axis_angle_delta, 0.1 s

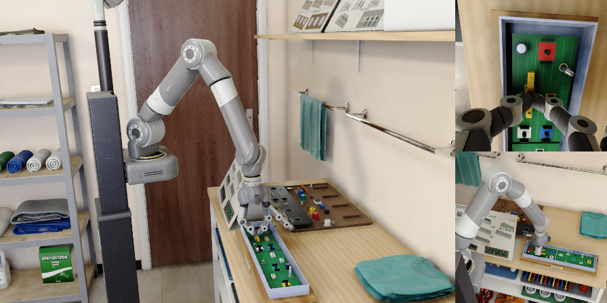R 360 -384 68, 5 -1 -100, 98 -19 5, 0, tips 0 -10 175, 30 117 163, 0 8 178, -30 117 164. Base. Camera -190 -1717 738, 31 92 -26, 94 -33 -4

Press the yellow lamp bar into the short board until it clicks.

position: 0.7 0.0 1.6; rotation: 0.62 0.75 0.23 0.1; thumb: 0.0 0.0 0.0; index: 0.0 0.0 0.1; middle: 0.0 0.0 -0.1; ring: 0.0 0.2 -0.2
base: 0.0 0.0 0.0
